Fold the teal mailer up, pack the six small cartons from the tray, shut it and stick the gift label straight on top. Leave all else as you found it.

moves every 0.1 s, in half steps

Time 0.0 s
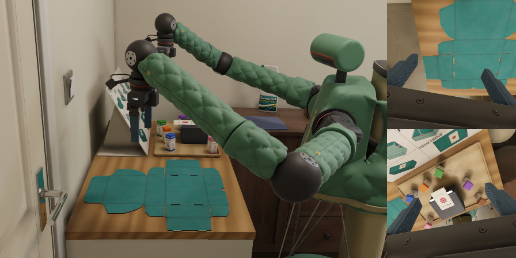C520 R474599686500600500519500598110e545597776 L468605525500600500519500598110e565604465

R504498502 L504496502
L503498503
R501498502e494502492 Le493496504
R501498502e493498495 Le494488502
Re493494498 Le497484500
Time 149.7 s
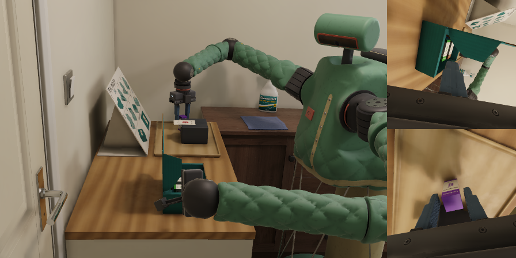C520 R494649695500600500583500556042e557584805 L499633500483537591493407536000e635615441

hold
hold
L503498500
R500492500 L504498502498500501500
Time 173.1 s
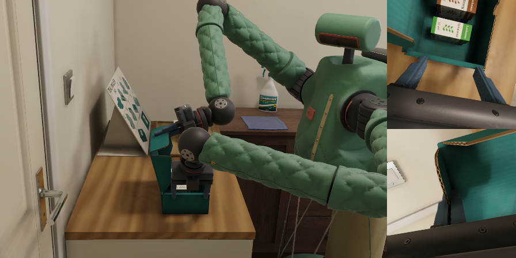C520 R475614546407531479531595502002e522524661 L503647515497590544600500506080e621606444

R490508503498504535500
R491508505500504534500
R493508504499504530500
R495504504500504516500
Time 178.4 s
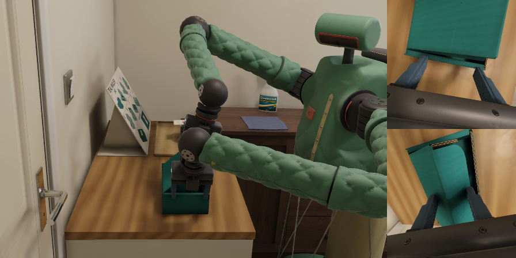C520 R504633548477597499597523506050e505548671 L503647515497590544600501506080e621606444

R491530502500500494500e491526489
R497530503
R504530502
R510528502
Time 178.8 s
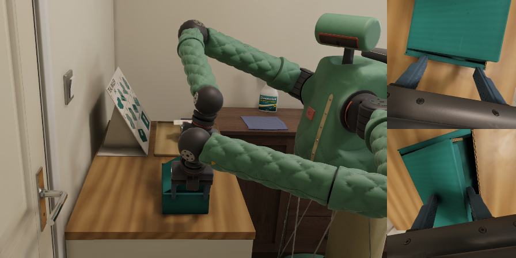C520 R504639548479598499598521506050e504551670 L503647515497590544600501506080e621606444

R521524503499500490500
R535512504501500476500
R538508505501500473500
R535510504501500476500
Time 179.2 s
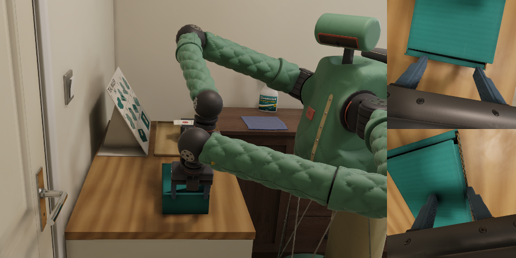C520 R509643549490600499599510506050e502556671 L503647515497590544600501505080e621606444

R524514503501500483500
R513514502500500487500
R504514502501500492500
R501512502
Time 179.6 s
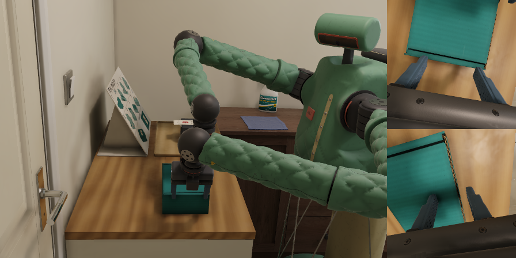C520 R512646549500600500600500506050e500561671 L503647515497590544600501505080e621606444

R501508502
R501500502
R501480502 L504494505
R501452502 L504464505
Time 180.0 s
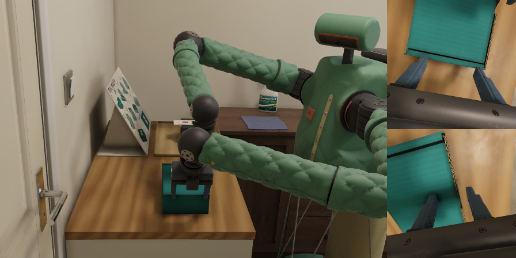C520 R512647549500600501600500506050e500561671 L503647515497590544600501505080e621606444

R501450504 L502454506
L504468505
R504492505
hold
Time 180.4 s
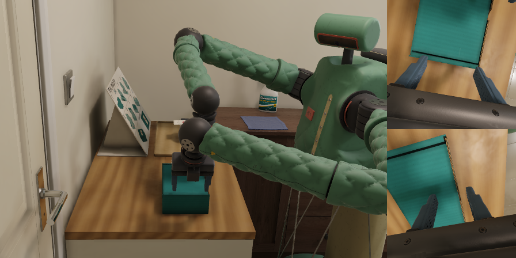C520 R512640549500600500600500506050e501558672 L503641515497591542600500506080e621604444

hold
hold
R501478517498500501481e501494507 L496492508493500501460
R500456534e502484524 L492488512487500500460
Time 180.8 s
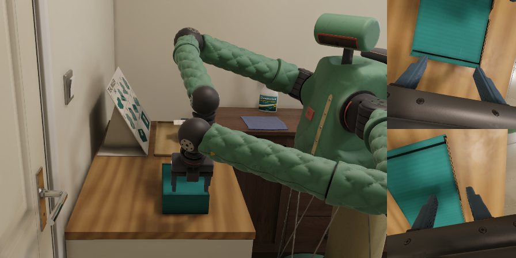C520 R512639550500600500600500506046e501557674 L502641515497591541600500506080e620604444

R495444556499500496500e500486547 L490486513484500500460
R491448573501500492500 L489488512486498499460
R483464588501500486500 L486488512486500499460
R481484598501500483500 L486488509486500499464
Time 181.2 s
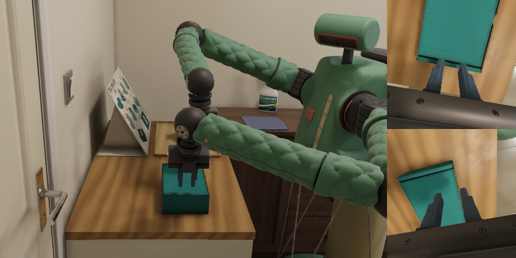C520 R510628564505600500600495506031e501554690 L500639518498595531600500506014e614601446

R479496602502500480500 L488488510484500500500
R479496605502500480500e494536589 L491488511483500499500e463484513
R479494602502500480500e500532587 L491486511486500499500e465482514
R479492605502500480500e503536587 L491486511486500499500
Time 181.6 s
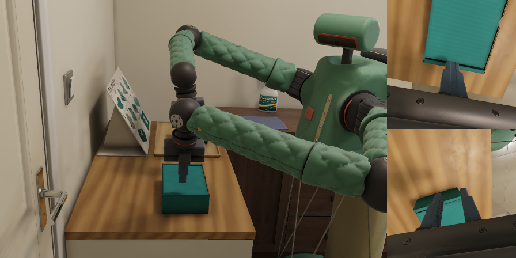C520 R505628584518598501598482506031e501560712 L497637519499598521600500506000e608597449

R479496602502500480500e504538583 L491486511484500500500
R476494604502500480500e509536582 L489486512484500500500
R477496603502500480500e511536575 L489488512486500499500
R477496606503500479500e514536572 L489488509486500499500
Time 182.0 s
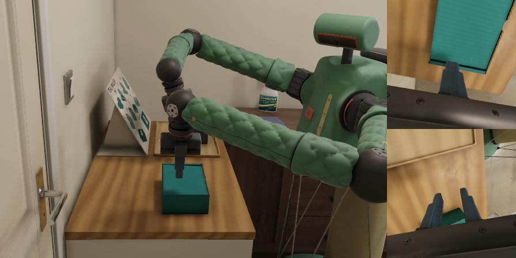C520 R499627609534594501594466506031e504566732 L494635521499600509600500506000e603594451

R477492603503500479500e517532570 L491486511486500499500
R477492603502500480500e519532565 L491488511486500499500
R476492604502500480500e520532564 L495490507490500501500
R477494606502500480500e521530558 L498494504
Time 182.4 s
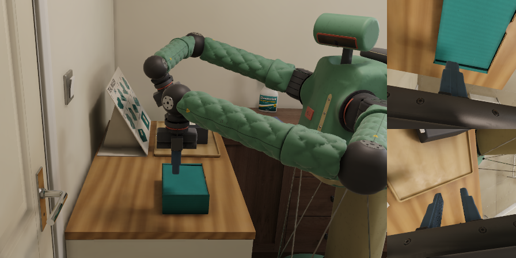C520 R493626631548588502588452505031e509572749 L492633523500600500600500506000e598591454

R479492605502500480500e522528554
R477492600502500480500e520526546
R476494602502500480500e521524543
R479498599503498482500
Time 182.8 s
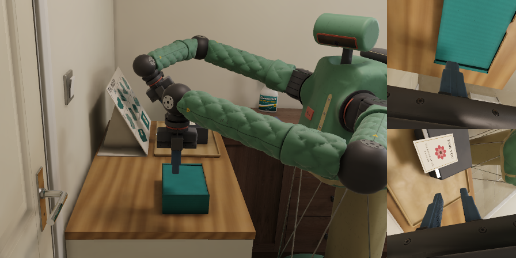C520 R488624653560580503580440504031e516576763 L492633523500600500600500506000e598591454

R482518581503498485500
R488540554501500489500
R495554528
R499552508
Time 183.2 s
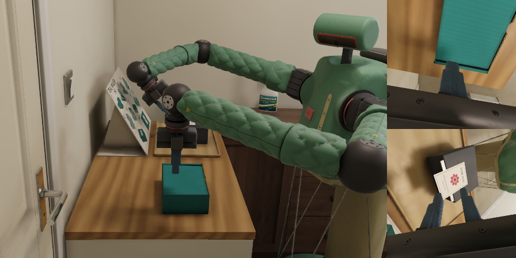C520 R485632666567574503574433504031e519583770 L492633523500600500600500506000e598591454

R503530497
R503508497
hold
L503496500
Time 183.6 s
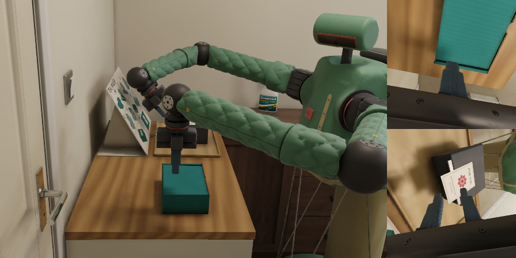C520 R485637666567574504574433504031e518585770 L492633523500600500600500506000e598591454

hold
hold
R502498499 L502498499
R503498497 L503500497
hold
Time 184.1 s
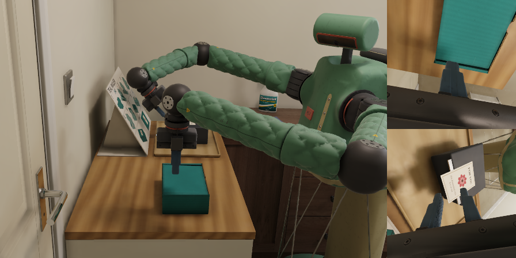C520 R485637665567574504574433504031e518585769 L492633523500600500600500506000e598591454

hold
hold
R510506502e494502492
R517514501e496504495
R521518503e496508495
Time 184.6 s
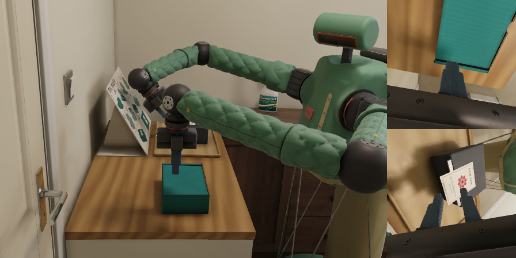C520 R486638666567574504574433504031e519585770 L492633523500600500600500506000e598591454

R521520503
R521518500
R520518502
R514510501
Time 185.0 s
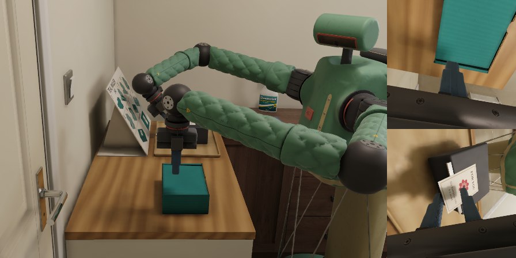C520 R491643666567574504574433504031e520587772 L492633523500600500600500506000e598591454

R506502500
hold
hold
R503492500
R503488500
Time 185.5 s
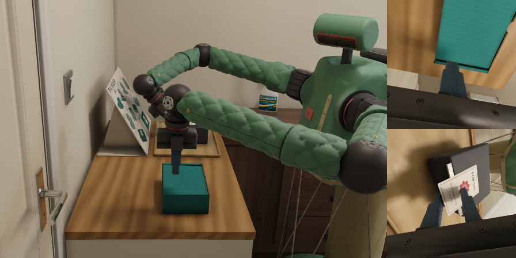C520 R491643666567574504574433504031e520587772 L492633523500600500600500506000e598591454

R503486500
R503488500
R503488500
R503488500
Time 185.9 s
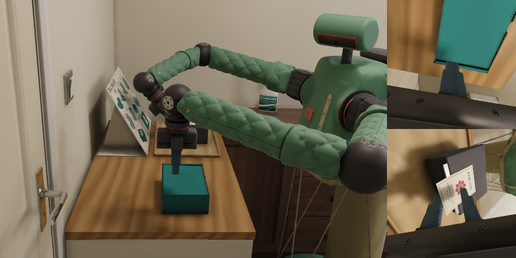C520 R491641666567574504574433504031e520586772 L492633523500600500600500506000e598591454

R506488500
R506488500
hold
hold
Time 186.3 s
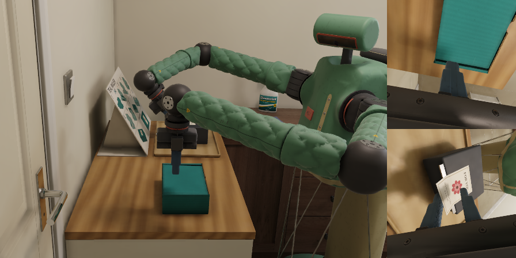C520 R492639666567574504574433504031e520586773 L492633523500600500600500506000e598591454

hold
R503496500500500500483
hold
hold
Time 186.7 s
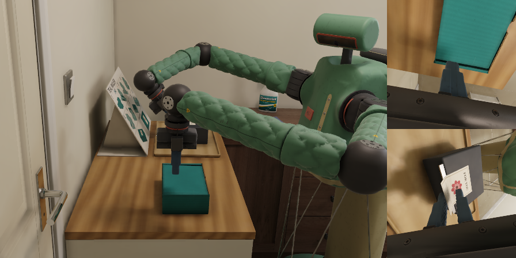C520 R492639666567574504574433504016e520586773 L492633523500600500600500506000e598591454

hold
R500500500
R497502500
R497504500
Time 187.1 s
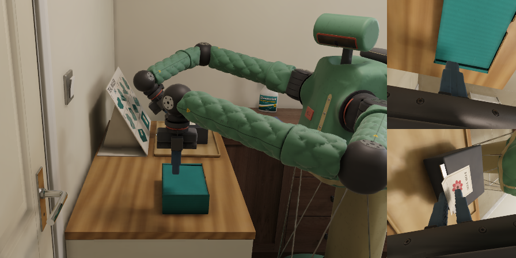C520 R491640666567574504574433504014e520586772 L492633523500600500600500506000e598591454

hold
hold
hold
hold
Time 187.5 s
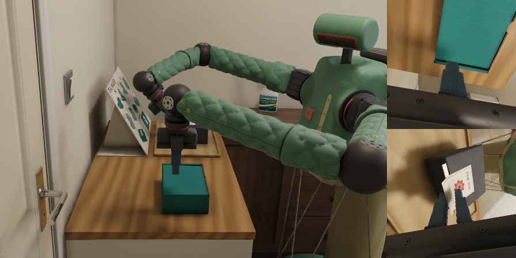C520 R491640666567574504574433504014e520586772 L492633523500600500600500506000e598591454

R503496500500500500486
hold
hold
hold
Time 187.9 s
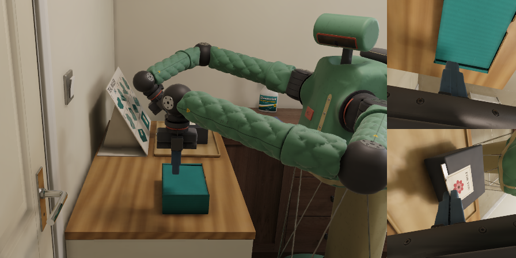C520 R491640666567574504574433504000e520586772 L492633523500600500600500506000e598591454

R500498500
R501488502
R503478500
R508466501e496486493
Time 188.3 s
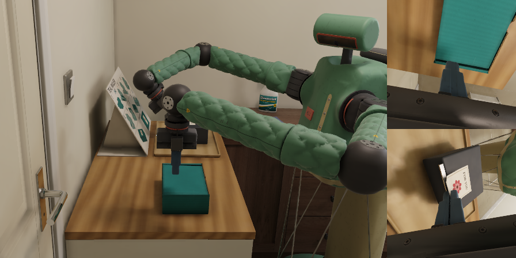C520 R491638666567574504574433504000e520586772 L492633523500600500600500506000e598591454

R513460500
R514456501
R513456500
R511442491500494500500
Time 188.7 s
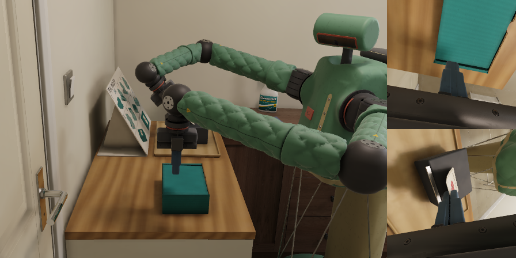C520 R493631666567574503574433504000e522582774 L492633523500600500600500506000e598591454

R509436482500488500500e480476467
R508456472500480500500e470476452
R507480465502472499500e461482439
R505494456502466499500e458468426
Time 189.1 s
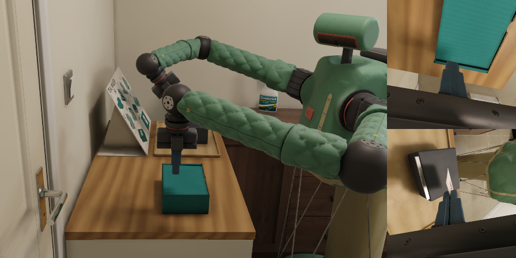C520 R495621661566574513573433515000e517576766 L492633523500600500600500506000e598591454

R506498451500462500500e462444415
R507496449500462500500e467430408
R507498449500462500500e471430404
R507498449498460501500e476430400
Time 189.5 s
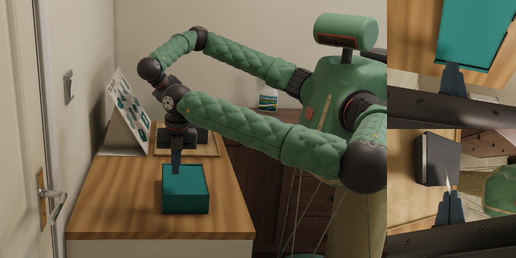C520 R496621650560574531565432534000e512562749 L492633523500600500600500506000e598591454

R506500451498460501500e482430398
R504498452500460500500e484442401
R504498452500462500500e482464408
R505500454498462501500e488466411
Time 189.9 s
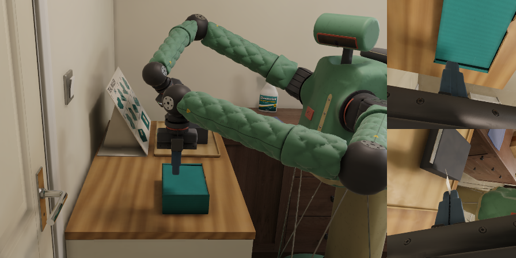C520 R497621639548574548552432552000e509549730 L492633522500600500600500506000e598591454

R505500454498462501500e489468410
R504498452498462501500e490474411
R504500452498462501500e498470410 L503496503
R504498452500460500500e499476412
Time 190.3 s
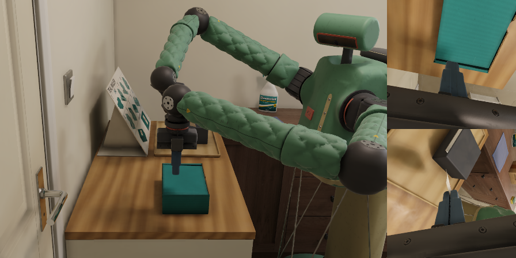C520 R497622628532574559535433565000e509539712 L492633522500600500600500506000e598591454

R505498454501462502500e503474414
R505500454500462503500e509470414
R504498452498460501500e504482421
R505498454500462500500e496502430
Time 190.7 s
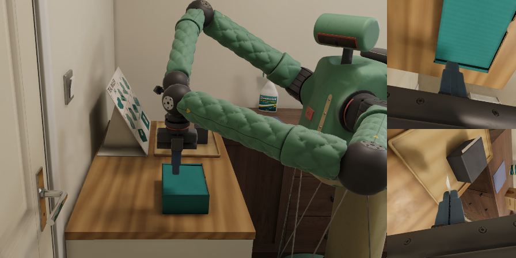C520 R498622617513574566515433572000e512532697 L492633522500600500600500506000e598591454

R505500454503462500500e507488421
R504500455504462502500e520474415
R504498452505462503500e515482422
R505498454505462503500e506500432
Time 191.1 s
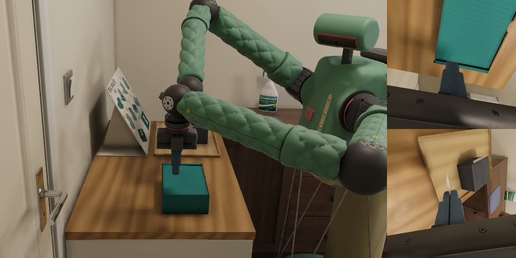C520 R498622606493572570494430571000e516527682 L492633522500600500600500506000e598591454

R504500455505462503500e502508441
R504500455505462503500e503508442
R504498455508462504500e505506441
R507498455510464505500e499516446
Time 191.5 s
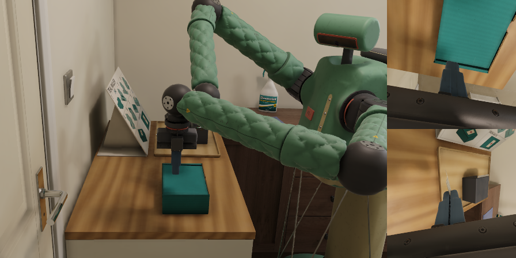C520 R499622597474568568478427565000e518525671 L492633523500600500600500506000e598591454

R505500454510464505500e494524450
R504500455508464506500
R504498455508462506500
R505498454508462506500
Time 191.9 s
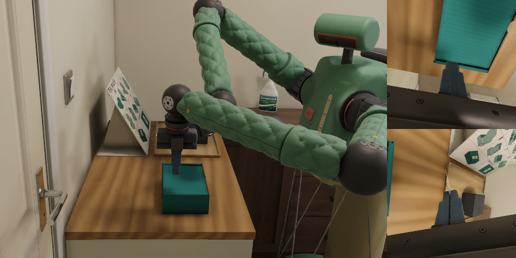C520 R500623586453562563465422551000e519526662 L492633522500600500600500506000e598591454

R505500454508462506500
R502500453506462508500
R504498455505464509500
R504498455505464509500
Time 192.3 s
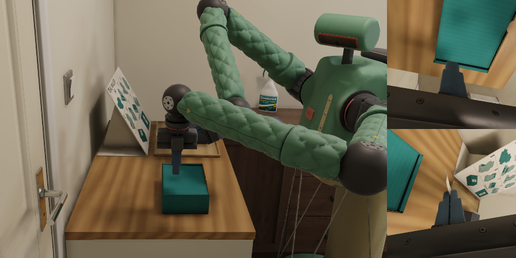C520 R500623574432555548457416534000e523525654 L492633522500600500600500506000e597591454

R505498454505462509500
R504498455503462510500
R504498455503462510500
R505498454503462510500
